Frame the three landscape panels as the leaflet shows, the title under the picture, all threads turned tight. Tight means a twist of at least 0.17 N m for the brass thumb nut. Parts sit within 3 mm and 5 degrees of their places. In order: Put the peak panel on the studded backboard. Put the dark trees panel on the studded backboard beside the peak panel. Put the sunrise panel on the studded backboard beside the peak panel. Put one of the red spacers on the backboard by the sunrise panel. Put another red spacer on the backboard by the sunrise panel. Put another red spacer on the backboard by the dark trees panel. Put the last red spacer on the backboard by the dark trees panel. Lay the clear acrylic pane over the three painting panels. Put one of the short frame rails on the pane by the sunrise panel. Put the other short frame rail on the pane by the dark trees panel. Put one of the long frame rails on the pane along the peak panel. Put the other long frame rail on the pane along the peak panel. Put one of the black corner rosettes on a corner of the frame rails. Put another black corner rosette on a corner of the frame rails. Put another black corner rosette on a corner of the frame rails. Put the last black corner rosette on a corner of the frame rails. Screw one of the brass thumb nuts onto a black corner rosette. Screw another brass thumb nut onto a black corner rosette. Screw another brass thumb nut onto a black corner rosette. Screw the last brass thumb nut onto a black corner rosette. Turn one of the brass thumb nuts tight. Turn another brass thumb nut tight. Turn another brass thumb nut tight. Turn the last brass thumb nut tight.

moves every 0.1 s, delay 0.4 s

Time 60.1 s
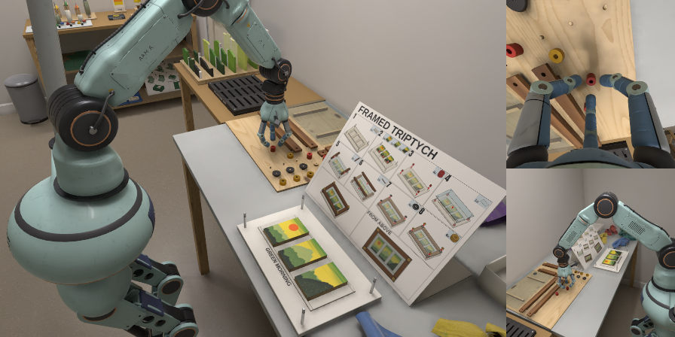C536 R516656505500600500411500546032t500476646i521512647m479512647e468533465

R500512500
R500511500
R500508500
R500505500
hold
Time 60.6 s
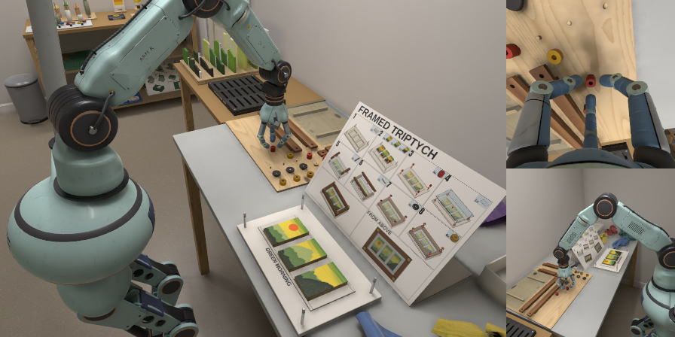C536 R516658505500600500411500546032t500476646i521512647m479512647e469534465

R500501500
hold
hold
Rt500505500i496497500m504497500
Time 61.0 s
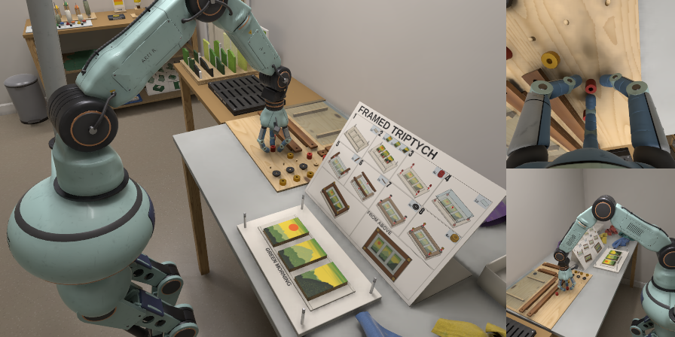C536 R516662505500600500411500546032t500476646i521512647m479512647e470537466

hold
Rt500505500i496497500m504497500
Rt500505500i495497500m505497500
Rt500505500i495498500m505498500
Rt500505500i495498500m505497500
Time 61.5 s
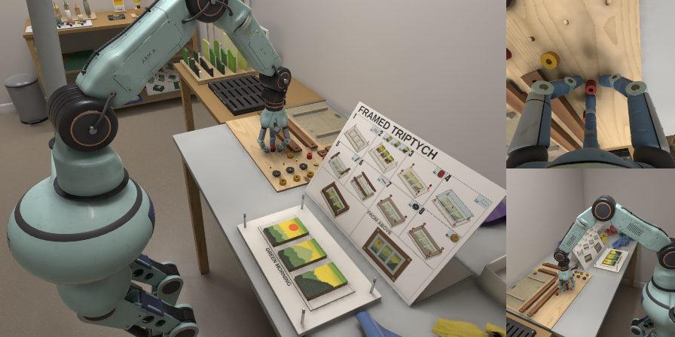C536 R516662505500600500411500546028t500479647i519511647m481511647e470537466

Rt500505500i495497500m505497500
Rt500502499i497498498m504498498
Rt500505497i492495495m508496495
Rt500508495i489493492m511493492
